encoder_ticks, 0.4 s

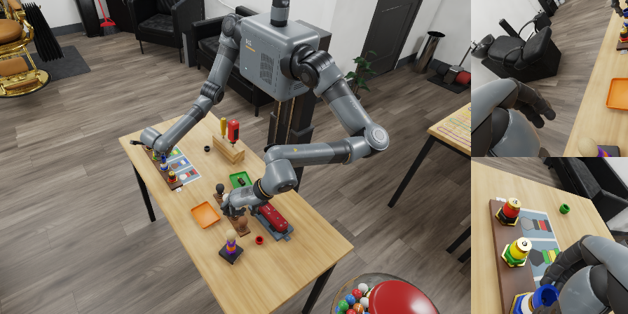R joints 26 -1 -16 58 -6 -111 154, 512 -207 87, 6 6 -100, -70 -71 -8, 24, tips 18 25 123, 25 66 125, 6 66 124, -14 43 56. L joints -13 60 7 119 77 -64 -24, 470 370 288, 0 0 -100, -76 65 0, 58, tips 17 -10 124, 27 -84 125, 6 -85 125, -13 -40 66. Torso joints 837. Base. Camera 813 811 1064, -42 -59 -69, -82 57 1
2347,2036,1865,2707,1978,782,3804,24,18,25,123,25,66,125,6,66,124,-14,43,56,1905,2735,2133,3406,2919,1315,1774,58,17,-10,124,27,-84,125,6,-85,125,-13,-40,66,837,0,0,2048

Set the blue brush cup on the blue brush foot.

2338,2042,1851,2720,1973,787,3777,30,17,22,124,25,69,125,6,69,125,-13,43,56,1905,2735,2133,3406,2919,1315,1774,58,17,-10,124,27,-84,125,6,-85,125,-13,-40,66,837,0,0,2048
